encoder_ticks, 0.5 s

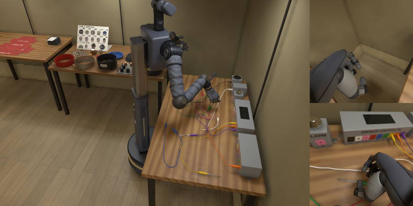R joints -14 45 -12 129 12 -85 109, 391 -309 926, 23 35 -91, 40 -89 -24, 12, tips 18 28 106, 17 66 108, 7 44 74, -10 40 66, -21 39 60. L joints -11 35 17 128 35 -78 42, 441 350 1024, 14 -31 -94, -91 -42 0, 12, tips 17 -27 107, 17 -66 108, 6 -44 74, -10 -40 66, -21 -39 60. Torso joints 831. Base. Camera -518 -1590 2032, 25 76 -60, 95 -32 -1
1887,2560,1907,3519,2183,1078,3291,12,18,28,106,17,66,108,7,44,74,-10,40,66,-21,39,60,1920,2449,2241,3509,2448,1157,2525,12,17,-27,107,17,-66,108,6,-44,74,-10,-40,66,-21,-39,60,831,0,0,2048

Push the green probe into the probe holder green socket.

1663,2605,1899,3503,1914,1305,3310,13,17,27,107,17,66,107,7,44,74,-10,40,66,-21,39,59,1921,2449,2240,3509,2447,1156,2526,12,17,-27,107,17,-66,108,7,-44,74,-10,-40,66,-21,-39,60,831,0,0,2048
